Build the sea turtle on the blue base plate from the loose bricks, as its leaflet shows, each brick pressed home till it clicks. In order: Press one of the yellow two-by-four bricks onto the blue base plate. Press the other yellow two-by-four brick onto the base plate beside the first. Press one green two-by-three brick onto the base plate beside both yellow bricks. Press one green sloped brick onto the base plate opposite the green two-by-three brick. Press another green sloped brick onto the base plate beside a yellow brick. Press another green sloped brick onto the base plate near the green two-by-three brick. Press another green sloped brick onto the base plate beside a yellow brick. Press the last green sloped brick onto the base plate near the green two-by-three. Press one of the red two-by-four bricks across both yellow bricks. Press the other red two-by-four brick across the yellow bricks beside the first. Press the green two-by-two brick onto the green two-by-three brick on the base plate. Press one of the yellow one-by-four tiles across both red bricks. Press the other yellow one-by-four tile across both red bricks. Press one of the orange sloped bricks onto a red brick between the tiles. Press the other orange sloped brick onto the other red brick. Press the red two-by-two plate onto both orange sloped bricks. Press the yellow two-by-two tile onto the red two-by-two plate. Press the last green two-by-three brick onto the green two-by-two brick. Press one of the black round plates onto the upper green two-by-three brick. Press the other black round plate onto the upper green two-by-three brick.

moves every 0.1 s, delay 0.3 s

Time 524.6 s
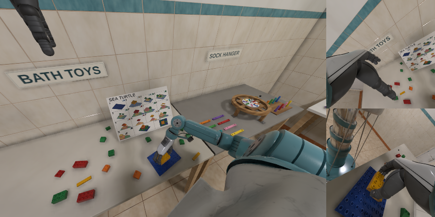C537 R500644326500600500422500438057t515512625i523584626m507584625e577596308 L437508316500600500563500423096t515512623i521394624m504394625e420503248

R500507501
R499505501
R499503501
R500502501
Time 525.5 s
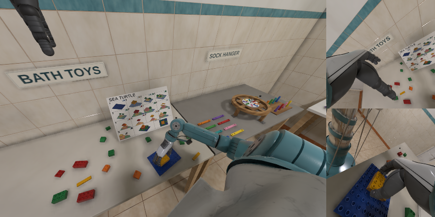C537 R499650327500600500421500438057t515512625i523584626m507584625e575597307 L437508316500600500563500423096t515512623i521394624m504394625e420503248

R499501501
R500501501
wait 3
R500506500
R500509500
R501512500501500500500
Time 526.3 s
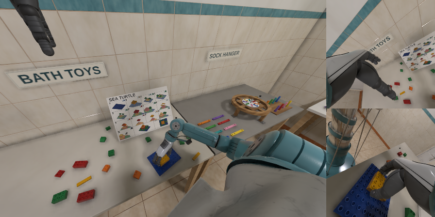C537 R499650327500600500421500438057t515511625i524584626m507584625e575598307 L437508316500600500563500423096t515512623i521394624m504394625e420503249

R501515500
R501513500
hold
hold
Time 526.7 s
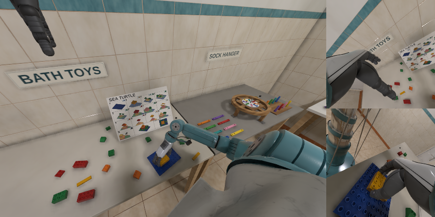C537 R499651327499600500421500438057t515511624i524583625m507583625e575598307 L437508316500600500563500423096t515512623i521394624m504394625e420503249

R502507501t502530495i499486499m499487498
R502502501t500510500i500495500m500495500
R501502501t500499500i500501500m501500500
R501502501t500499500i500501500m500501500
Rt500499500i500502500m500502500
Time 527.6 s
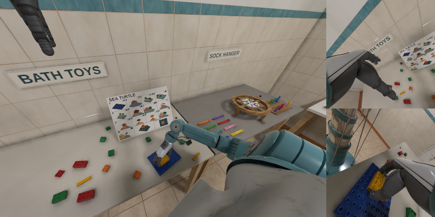C537 R499651327500600501421500438063t515508624i524585625m507585625e575598307 L437508316500600500563500423096t515512623i521394624m504394625e420503248

R500498500t500504500i500497500m500496501
R500489500t500510500i500489500m500489501
R502479504500501500500t500512500i500488500m500488500e503496503
R510472519499509500500t500503500i500499500m499499500
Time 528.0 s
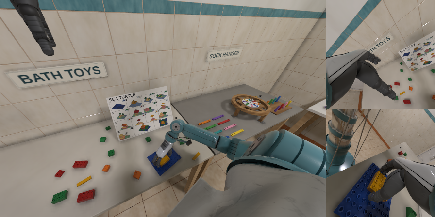C537 R499651327500600501421500438073t515503624i524591625m507591625e575598307 L437508316500600500563500423096t515512623i521394624m504394625e420503248

R520472535499517500500t501514499i499494500m499494499
R526478545500523500500t502527495i499487498m499487497
R528486550500525500500t500501500i500495500m500496500
R529492551500526500500t499493501
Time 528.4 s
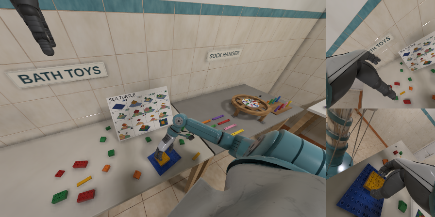C537 R502642332500600500416500446054t515513624i524582626m506581625e578596308 L437508316500600500563500423096t515512623i521394624m504394625e420503249

R529495552500526500500
R529497552500526500500
R529499553500525499500
R529501552500525499500
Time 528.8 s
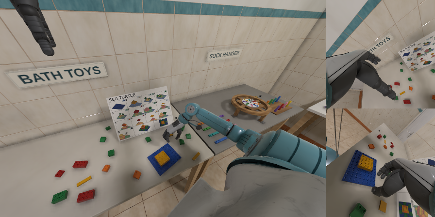C537 R514636354500600500402500480041t515520624i524576625m506576625e585589310 L437508316500600500563500423096t515512623i521394624m504394625e420503248

R529503551501526500500
R526506546501524500500
R521509538500520499500
R513511525500513499500
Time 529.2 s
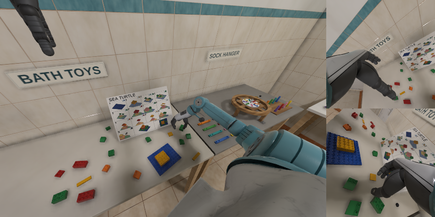C537 R527636376500600499402500519044t515517624i524576626m506577625e585587312 L437508316500600500563500423096t515512623i521394624m504394625e420503248

R507510513501506499500
R503506505
hold
hold
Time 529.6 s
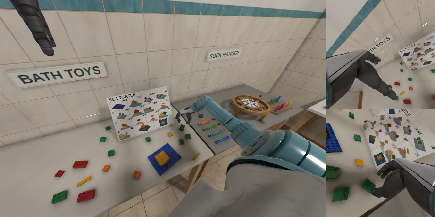C537 R535639390499600498410500543044t515517624i524576626m506577625e581586316 L437508316500600500563500423096t515512623i521394624m504394625e420503248

hold
hold
R498507498
R497515496
R497521496501500500500
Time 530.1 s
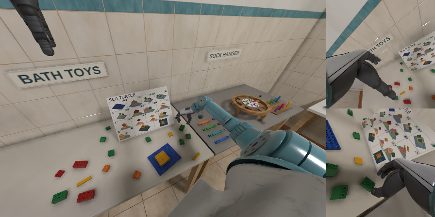C537 R536640391500600499410500543044t515517624i524576626m506577625e580586317 L437508316500600500563500423096t515512623i521394624m504394625e420503248

R497523497
R498519498
R500512499t500504500i500497500m500497500
R500506500i500498500m500498500
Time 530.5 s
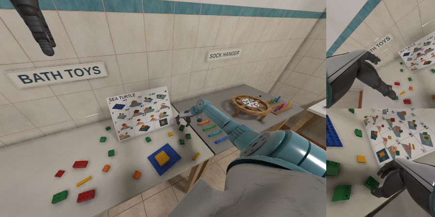C537 R535647390500600500410500543044t515517624i524576626m506577625e578588315 L437508316500600500563500423096t515512623i521394624m504394625e420503248

R500503500t501512498i500494499m500495499
Rt500502500i500499500m500499500
Rt501508498i500495499m500496499
Rt500499501i500498501m500498501
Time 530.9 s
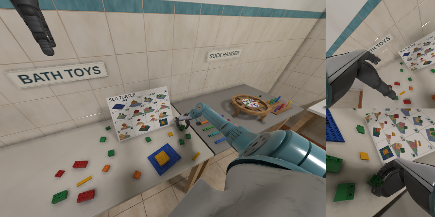C537 R534652390500600500410500543036t515523624i524573625m506574625e576591315 L437508316500600500563500423096t515512623i521394624m504394625e420503248

Rt500502500i500496500m500496500
Rt499496501i500501500m500496500
Rm500495500
Rt500507499i500496499m500498499
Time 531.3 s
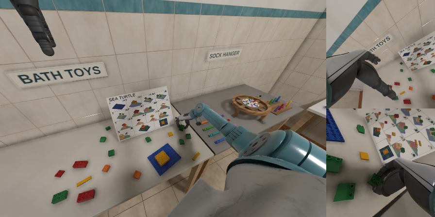C537 R534652390500600500410500543031t515525624i524571626m506571625e576591315 L437508316500600500563500423096t515512623i521394624m504394625e420503248

Rt502523494i499488498m500493498
Rt504534487i498482495m500488494
Rt504534486i498483495m499485494
Ri497481494m499483493
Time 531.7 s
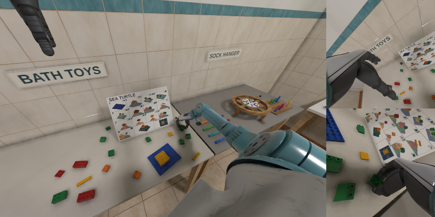C537 R534652390500600500410500543029t515525624i524569625m506568625e576591315 L437508316500600500563500423096t515512623i521394624m504394625e420503248

hold
hold
hold
R498488497
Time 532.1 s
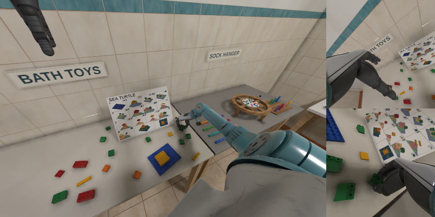C537 R534652390500600500410500543025t515528624i523568625m506568625e576591315 L437508316500600500563500423096t515512623i521394624m504394625e420503248

R496477492500501500500
R489474477500506500500
R480476461500510500500e528503472
R474482449500513500500e523508466
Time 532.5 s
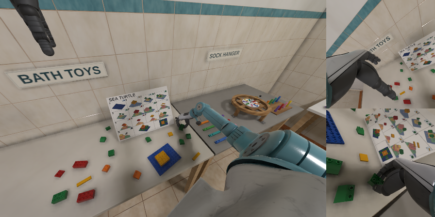C537 R534648389500600500410500544025t515528624i523568625m506568625e577590314 L437508316500600500563500423096t515512623i521394624m504394625e420503248

R470489442499515501500e514514464
R468495439499515501500e504521462
R468499439500515501500e494526461
R470503444500515501500e486526461
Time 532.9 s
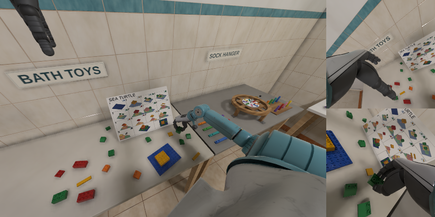C537 R525640371501600501418500557025t515528624i523568625m506568625e588591304 L437508316500600500563500423096t515512623i521394624m504394625e420503249

R475506452500513500500e481524463
R482509467500509500500e484517472
R490511482499504500500e491510483
R496508492499501500500e496504492
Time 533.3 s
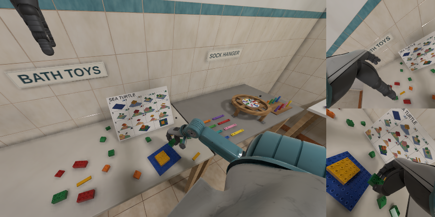C537 R512640346500600500433499574025t515528624i523568625m506568625e587601287 L437508316500600500563500423096t515512623i521394624m504394625e420503248

Re499501497
hold
hold
hold
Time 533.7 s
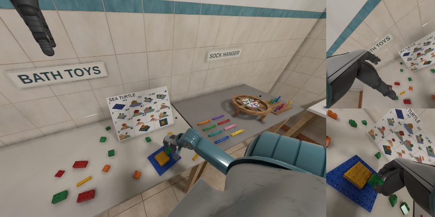C537 R508643338500600500438500578025t515528624i523568625m506568625e582606278 L437508316500600500563500423096t515512623i521394624m504394625e420503248

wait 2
R501504501
R502507502500499500500
R501510501
R500511500
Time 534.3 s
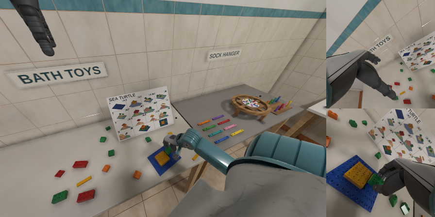C537 R508643338500600500438500578025t515528624i523568625m506568625e582606278 L437508316500600500563500423096t515512623i521394624m504394625e420503248

R500510499
R499507499
R499504499t502533487m500484494
R499503499
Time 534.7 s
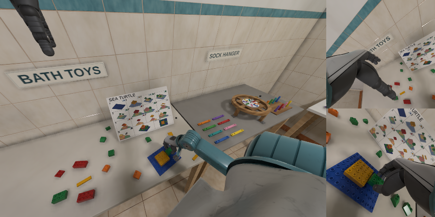C537 R508647339500600500437500578025t515528624i523568625m506568625e582607277 L437508316500600500563500423096t515512623i521394624m504394625e420503248

hold
R500501499
hold
R501502500
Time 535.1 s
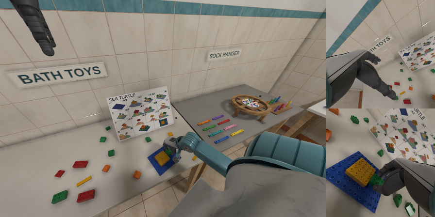C537 R508650338500600500437500578025t515528624i523568625m507568625e581607276 L437508316500600500563500423096t515512623i521394624m504394625e420503248

R500502501
hold
hold
R499502500
hold
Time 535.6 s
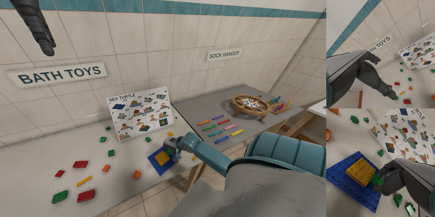C537 R508650339500600500437500578025t515528624i523568625m507568625e581607276 L437508316500600500563500423096t515512623i521394624m504394625e420503249

R500502500t504533486i499481494m499484494
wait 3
R500505499
R500509499
R500511499
R500513500
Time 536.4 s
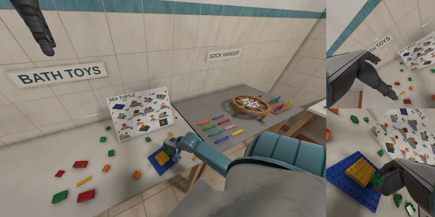C537 R508650339500600500437500578025t515528624i525568625m506568625e581607276 L437508316500600500563500423096t515512623i521394624m504394625e420503249

hold
R501511499
hold
hold
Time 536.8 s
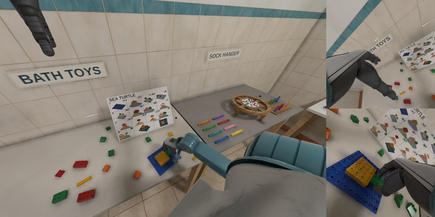C537 R508651339499600501437499578025t515527624i525567625m506567624e581607276 L437508316500600500563500423096t515512623i521394624m504394625e420503249

R501506499t503527491i498487497m499489496
R501502499t501509498i499496499m500496499
R500502499t500499500i500500499m501500500
R500502499t500499500i500501500m500501500
Rt500498500i500501500m500501500
Rt500498500i500502500m500502500
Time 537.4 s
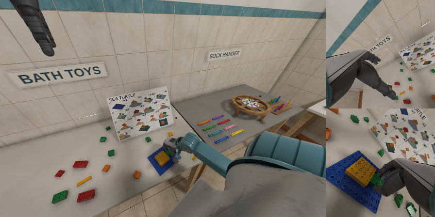C537 R508650339500600500437500578027t515526624i524568625m506568625e581607276 L437508316500600500563500423096t515512623i521394624m504394625e420503248

Rt500494500i500504500m500504500
Rt500496500i500505500m500505500
Ri499503500m500503500
R500498500i499500500
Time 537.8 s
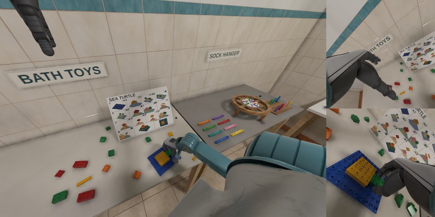C537 R508651338500600500437500578031t515524624i525570625m506570625e581607276 L437508316500600500563500423096t515512623i521394624m504394625e420503248

R500492501
R500484503501499500500t500501500
R498480510501497500500
R497481517500496500500
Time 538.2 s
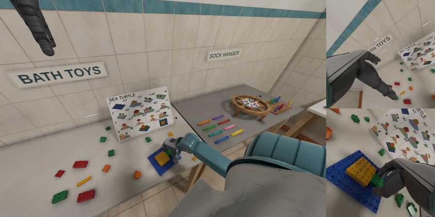C537 R508650338500600500437500578039t515520624i524573625m507574625e581607276 L437508316500600500563500423096t515512623i521394624m504394625e420503248

R497486515499497500500
R498491510500498500500
hold
R500499501
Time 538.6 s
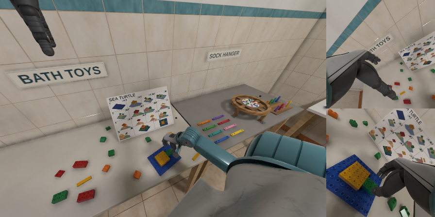C537 R507643342500600501434499575038t515521624i524573625m507574625e582606282 L437508316500600500563500423096t515512623i521394624m504394625e420503249

hold
hold
B502502500
B506507500
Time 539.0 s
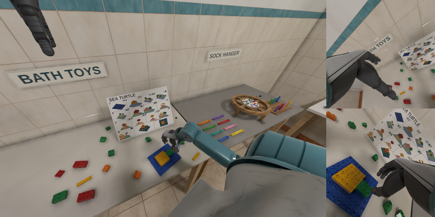C537 R507641345500600501433499574038t515521624i524573625m507574625e581605285 L437508316500600500563500423096t515512623i521394624m504394625e420503248

B511514500
B517521500
B522528500
B527534501
B532539501
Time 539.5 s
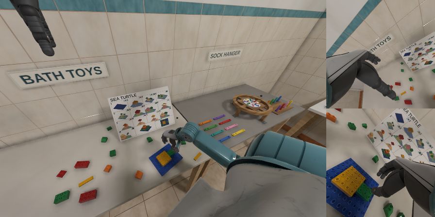C537 R507641345500600501433499574038t515521624i524573625m507574625e581605285 L437508316500600500563500423096t515512623i521394624m504394625e419503248

B536543500
B538547500
B540550500
B541551500
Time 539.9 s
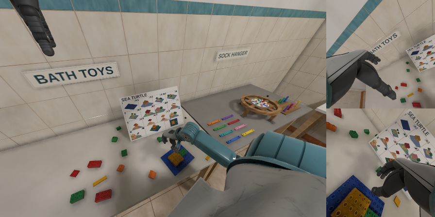C537 R507641345500600501433499574038t515521624i524573625m507574625e581605285 L437508316500600500563500423096t515512623i521394624m504394625e420503249

B542551501
B541551501
B540550500
B538547500
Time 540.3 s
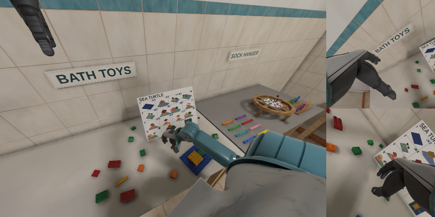C537 R507641345500600501433499574038t515521624i524573625m507574625e581605285 L437508316500600500563500423096t515512623i521394624m504394625e420503249

B536544501
B532540501
B528534500
B523528500
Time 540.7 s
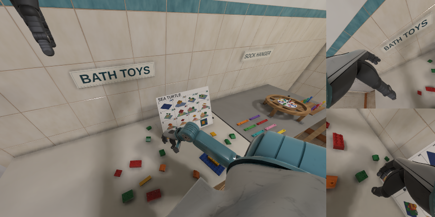C537 R507641345500600501433499574038t515521624i524573625m507574625e582605285 L437508316500600500563500423096t515512623i521394624m504394625e421503249

B518522500
B513516500
B507508500
hold
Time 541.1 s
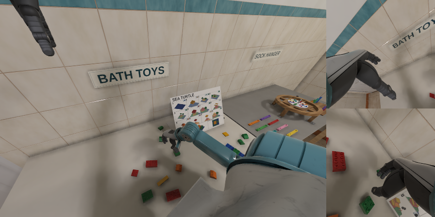C537 R507641345500600501433499574038t515521624i524573625m507574625e580605285 L437508316500600500563500423096t515512623i521394624m504394625e419503248

hold
hold
hold
hold
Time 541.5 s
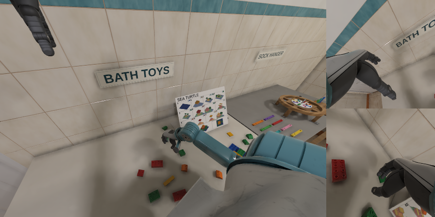C537 R507641345500600501433500574038t515521624i524573625m507574625e582605285 L437508316501600500563500423096t515512623i521394624m504394625e421503248

hold
hold
Rt500499501i500502501m500499500
Rt500493501i499509502m499490495
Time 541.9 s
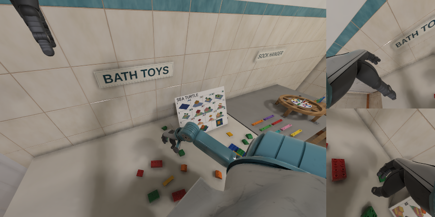C537 R507641345500600501433499574038t515521624i524573625m507574625e582605285 L437508316500600500563500423096t515512623i521394624m504394625e420503248

Rt500482502i496519502m498478481
Rt500474500i494524500m499472462
Rt500475497i494522497m501483462
Ri495514497m501494472
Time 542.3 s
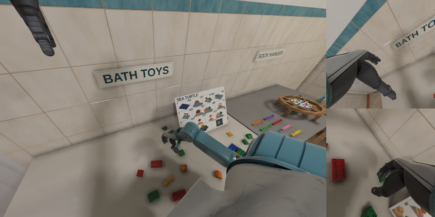C537 R507641345500600501433499574040t515519625i524576626m506571624e582605285 L437508316500600500563500423096t515512623i521394624m504394625e420503248

hold
Rm500499494
hold
hold
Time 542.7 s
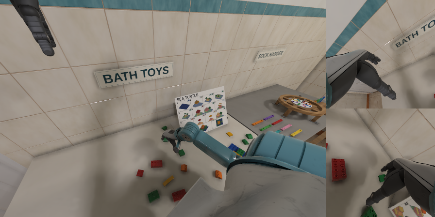C537 R507641345500600501433499574069t515490624i517604625m506545581e581605285 L437508316500600500563500423096t515512623i521394624m504394625e420503248

hold
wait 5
R499498505500495500500t500508502i500497501
R497496512500488500500t500514502i500491501
R495494520500479500500t500517501i500487501
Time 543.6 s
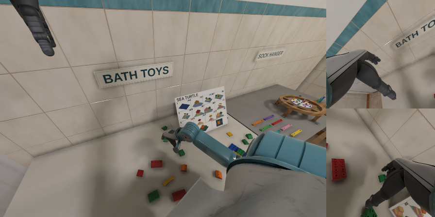C537 R507641345500600501433499574071t515488623i515604624m506544575e581605285 L437508316500600500563500423096t515512623i521394624m504394625e420503248

R495493525499471500500t500512500
R494493528499468500500t500510500i500495499
R494494530500469500500t500512500i500494499e487481540
R495497526500472500500t500506500i500490500e480489531
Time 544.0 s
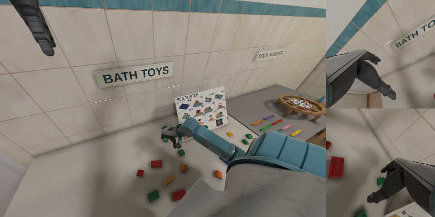C537 R506640350500600501421500561053t515501625i515595627m506544575e583601294 L437508316500600500563500423096t515512623i521394624m504394625e420503249

R495501521500476500500t500504500i500490500
R497506514500484500500t500502500i500496500
R498509507500492501500i500495500
Rt500498500i500499500
